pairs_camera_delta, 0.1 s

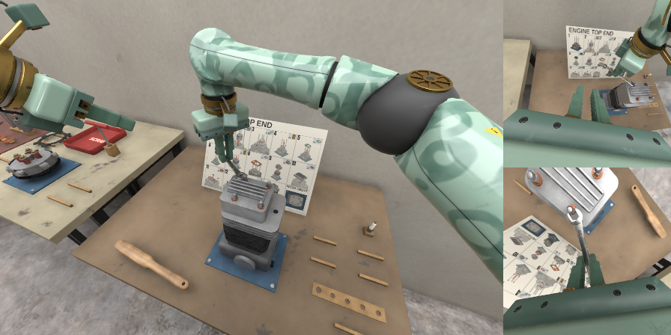R -64 -30 463, 0 74 67, -84 36 -40, 10. L -235 -83 342, 40 14 90, 82 37 -43, 15. Base. Head 0 41. Camera 569, 0 -75 -66

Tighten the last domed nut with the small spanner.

R: position x=+11 y=-2 z=+2 rotation rx=+0.1 ry=+5.5 rz=+4.2 grip=-10 | L: position x=+1 y=+0 z=+0 | base forward=+0 left=+0 turn_left=+0.0
